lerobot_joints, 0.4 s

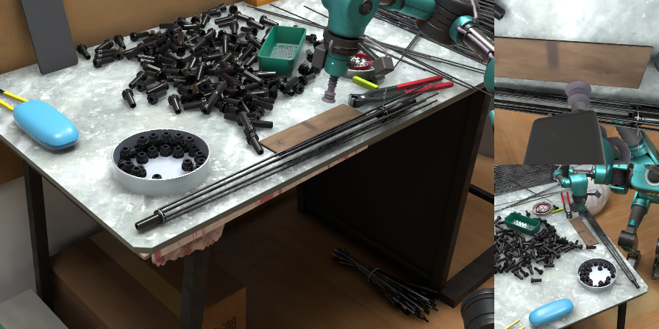R joints 157 68 -89 103 -82 101 -114, 480 -274 739, 15 2 -99, -49 -86 -10, 40. Torso joints 87. Camera 549 895 1344, 5 -84 -54, -100 -7 1
{"j1.pos": 156.5, "j2.pos": 68.2, "j3.pos": -88.6, "j4.pos": 102.8, "j5.pos": -81.6, "j6.pos": 100.6, "j7.pos": -114.2, "grip.pos": 100, "t1.pos": 86.9}

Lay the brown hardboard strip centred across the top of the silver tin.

{"j1.pos": 151.7, "j2.pos": 72.0, "j3.pos": -89.7, "j4.pos": 107.1, "j5.pos": -84.6, "j6.pos": 95.7, "j7.pos": -114.4, "grip.pos": 0, "t1.pos": 86.9}
